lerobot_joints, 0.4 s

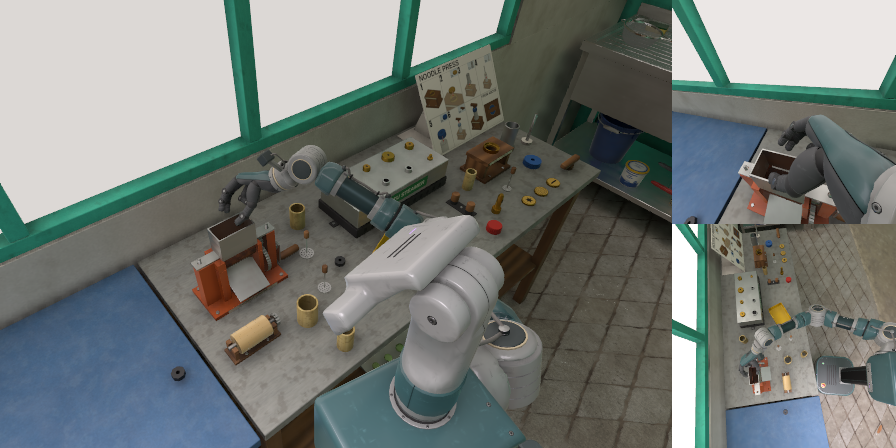R joints 69 24 -52 72 78 -59 37, 689 40 254, -15 65 -74, 97 22 -1, 42, tips 15 18 125, 24 75 125, 6 75 126, -10 40 66, -21 39 60. Torso joints 672. Base. Camera -123 232 1005, 62 -36 -69, -47 -88 3
{"j1.pos": 69.4, "j2.pos": 23.7, "j3.pos": -52.4, "j4.pos": 71.9, "j5.pos": 78.2, "j6.pos": -58.6, "j7.pos": 36.8, "grip.pos": 44, "thumb_x.pos": 15.0, "thumb_y.pos": 18.0, "thumb_z.pos": 124.6, "index_x.pos": 23.5, "index_y.pos": 75.4, "index_z.pos": 125.3, "middle_x.pos": 6.0, "middle_y.pos": 75.2, "middle_z.pos": 125.5, "ring_x.pos": -9.7, "ring_y.pos": 40.4, "ring_z.pos": 65.9, "little_x.pos": -20.9, "little_y.pos": 39.0, "little_z.pos": 59.6, "t1.pos": 672.4, "forward.pos": 0.0, "left.pos": 0.0, "turn_left.pos": 0.0}

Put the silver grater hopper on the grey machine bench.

{"j1.pos": 69.4, "j2.pos": 23.7, "j3.pos": -52.4, "j4.pos": 71.9, "j5.pos": 78.2, "j6.pos": -58.6, "j7.pos": 36.8, "grip.pos": 98, "thumb_x.pos": 14.9, "thumb_y.pos": -11.1, "thumb_z.pos": 123.0, "index_x.pos": 21.4, "index_y.pos": 102.5, "index_z.pos": 124.7, "middle_x.pos": 4.0, "middle_y.pos": 104.3, "middle_z.pos": 124.8, "ring_x.pos": -13.8, "ring_y.pos": 83.8, "ring_z.pos": 123.1, "little_x.pos": -24.6, "little_y.pos": 65.4, "little_z.pos": 107.0, "t1.pos": 672.4, "forward.pos": -0.1, "left.pos": 0.0, "turn_left.pos": 0.0}
